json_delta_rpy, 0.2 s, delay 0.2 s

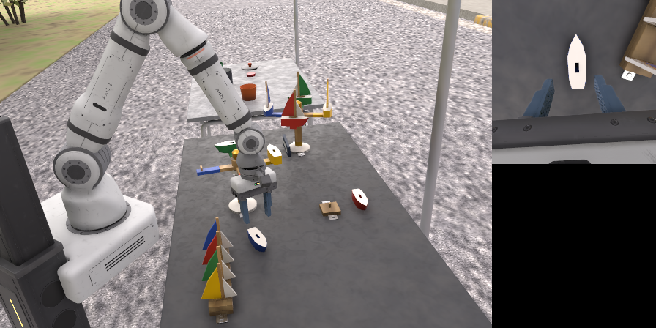R 304 -332 95, -1 -2 -100, -86 52 0, 54. Base. Camera -477 -873 737, 72 52 -46, 55 -83 -9

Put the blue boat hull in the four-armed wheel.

{"arm": {"position": {"x": -0.3, "y": -0.2, "z": -3.0}}}
